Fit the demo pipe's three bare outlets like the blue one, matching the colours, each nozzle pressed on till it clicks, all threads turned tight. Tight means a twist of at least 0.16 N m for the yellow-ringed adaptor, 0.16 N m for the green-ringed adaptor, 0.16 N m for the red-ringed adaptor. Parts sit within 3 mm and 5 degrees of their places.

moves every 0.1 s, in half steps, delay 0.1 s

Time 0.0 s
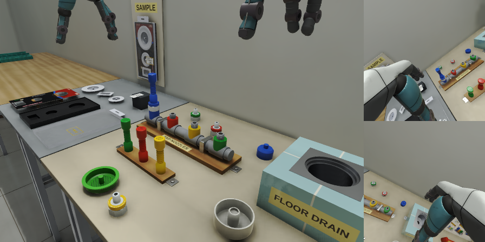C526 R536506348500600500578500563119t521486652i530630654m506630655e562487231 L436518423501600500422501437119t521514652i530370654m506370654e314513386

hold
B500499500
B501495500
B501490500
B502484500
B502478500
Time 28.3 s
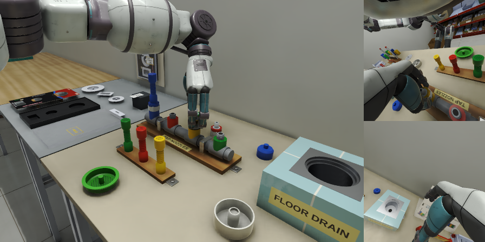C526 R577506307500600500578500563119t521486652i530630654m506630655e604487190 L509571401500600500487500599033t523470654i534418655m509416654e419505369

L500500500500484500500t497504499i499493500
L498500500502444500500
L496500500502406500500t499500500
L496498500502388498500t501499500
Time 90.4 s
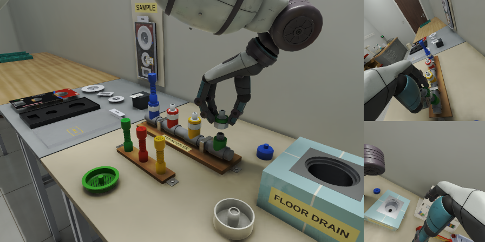C526 R577506307500600500578500563119t521486652i530630654m506630655e604487190 L525564385500600500589500455027t521466653i534420655m509419654e445473354

L500524498
L500516500
L500514502500504500500
L500514500500508500500
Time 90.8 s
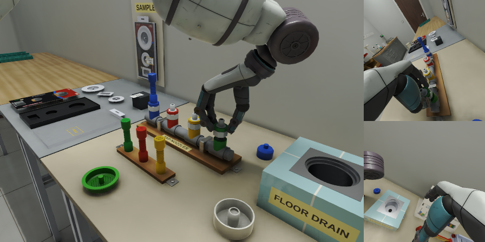C526 R577506307500600500578500563119t521486652i530630654m506630655e604487190 L525568384500600500589500455027t521466653i534420655m509419654e445474355

L500514500500518500500
L498510500500524500500
L498510500500530500500
L498510500500528500500
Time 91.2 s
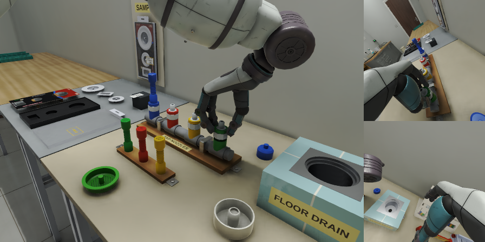C526 R577506307500600500578500563119t521486652i530630654m506630655e604487190 L526569384500600500580500439026t522466653i535419655m509419654e443474355

L498510500500520502500
hold
hold
L498510502498542500500
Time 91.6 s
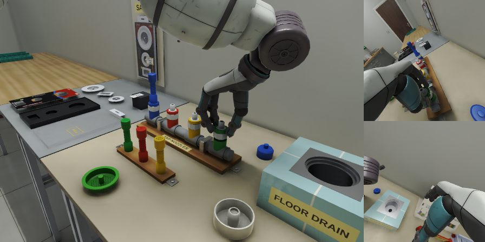C526 R577506307500600500578500563119t521486652i530630654m506630655e604487190 L526569384500600500576500435026t522466653i535419655m509419654e441473355

L498510502498584500500
L496508500498608500500e390522516
L496508502500610500500
L498510502500612500500
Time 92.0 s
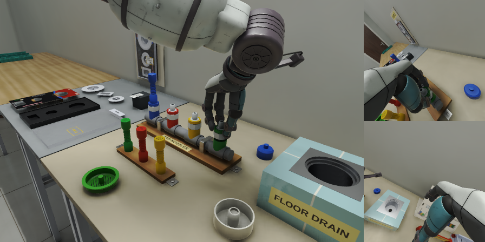C526 R577506307500600500578500563119t521486652i530630654m506630655e604487190 L525569384500600499522500402026t522466653i535420655m509419654e423476357

L498508500500612500500
L498508500498606500500
L498508502498602498500e392560504
L500508502498594498500e412560503
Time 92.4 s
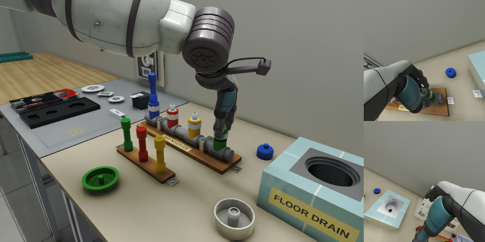C526 R577506307500600500578500563119t521486652i530630654m506630655e604487190 L525569385499600500451499413026t522466653i535420655m509419654e400487359

L500508502498584498500e432558504
L500508502498578498500e450554506
L500508502498576498500e464546505
L500508500498572498500e478546509
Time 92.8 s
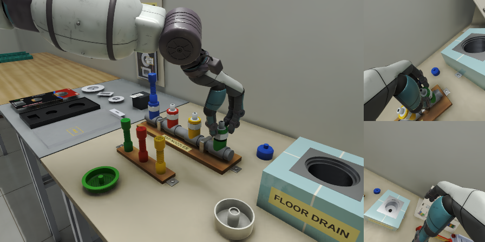C526 R577506307500600500578500563119t521486652i530630654m506630655e604487190 L525569385499600501410500457026t521466653i535420655m509419654e389496360

L502508500496570500500e490550514
L502508500496572500500t504475493i497514496e501546516
L500508500496572500500e515540518
L500506500498572498500e527528517
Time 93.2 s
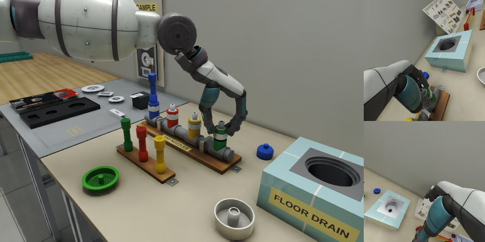C526 R577506307500600500578500563119t521486652i530630654m506630655e604487190 L525569385500600501400500498026t522466653i534420655m509419654e389504362

L500508500498576500500
L502508500498584500500
L502508500496590500500
L502506500496598502500
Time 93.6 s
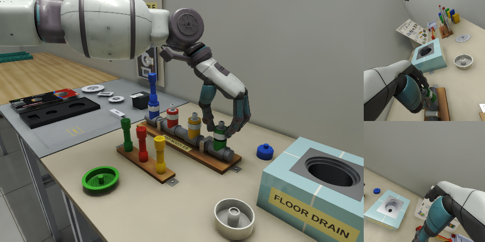C526 R577506307500600500578500563119t521486652i530630654m506630655e604487190 L525569385500600501418500558026t522467653i534420655m509420654e399507366

L502506498498606502500
L502506498498610502500
L500506498496606502500t502480495i498511497m500508497
L500506498496576502500t501493499i499504499m500503499
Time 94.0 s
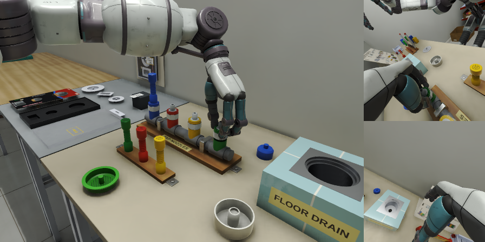C526 R577506307500600500578500563119t521486652i530630654m506630655e604487190 L525569385501600501469499595027t522467653i534420655m509420654e420506369

L502504498498542502500t500501500i500499500m500499500
L500504498
Li500499500m500499500
Lt499500500i500499500m500499500
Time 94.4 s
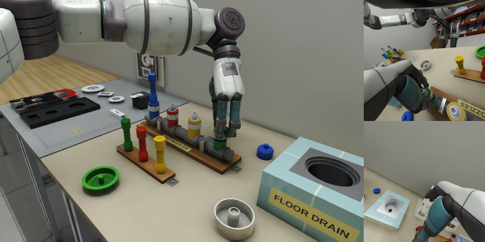C526 R577506307500600500578500563119t521486652i530630654m506630655e604487190 L525569385500600501487500599031t522470653i534419655m509418654e426506370

Lt500502500i500497500m500497500
Lt500506500i500492500m500492500
Lt499506500
L500500500500480500500
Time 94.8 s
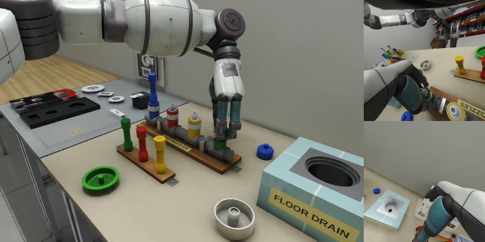C526 R577506307500600500578500563119t521486652i530630654m506630655e604487190 L525570385500600500487500599042t522474653i534412655m509412654e426506370

L498502500500440500500t499500500m500499500
L496502502500404500500t500498500
L494502502500386498500
L496498500502388498500
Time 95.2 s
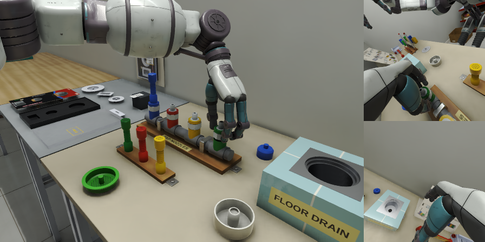C526 R577506307500600500578500563119t521486652i530630654m506630655e604487190 L525570385498600500437499578043t521474653i534410655m509411654e410506368

L498498498502398498500
L502498498502408496500e415504479
L502500498502416496500
L500500500502422496500
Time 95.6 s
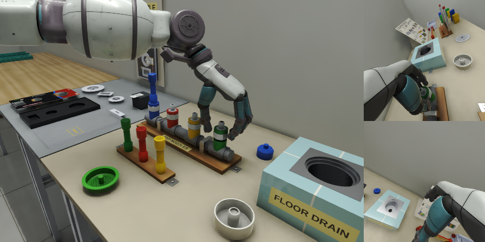C526 R578506307500600500578500563119t521486652i530630654m506630655e604487190 L525570385499600500403499523043t522474653i534410655m509411654e393506364

L500498500502426498500
L500498500502428498500
L500498498502428498500e485468484
L500498498502430498500
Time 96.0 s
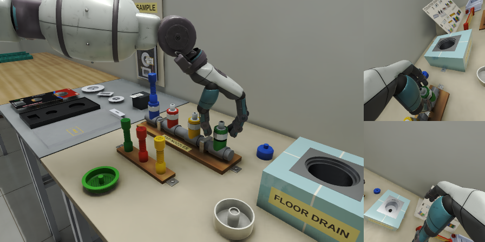C526 R577506307500600500578500563119t521486652i530630654m506630655e604487190 L525570385499600500403499474043t522474653i534410655m509411654e388501361

L500498500502428500500e510466492
L500500500502426500500e520484501
L502500500504424500500e528508513
L502500500504420500500e543506517
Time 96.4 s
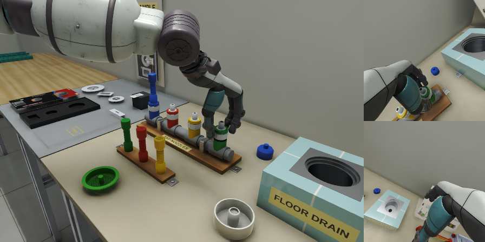C526 R577506307500600500578500563119t521486652i530630654m506630655e604487190 L525570385500600499428499431043t522474653i534410655m509411654e391498361

L502500500502412500500
L502500500502404500500e590448505
L502498498504394502500
L502498498504388502500
